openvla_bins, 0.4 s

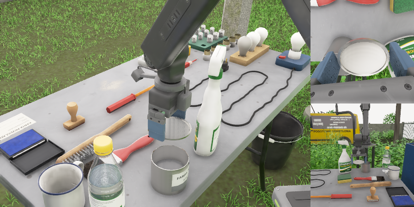R 30 47 754, -3 85 52, 52 -43 74, 92. Camera 544, 3 -85 -52

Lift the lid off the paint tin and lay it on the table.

127 165 171 127 149 142 222
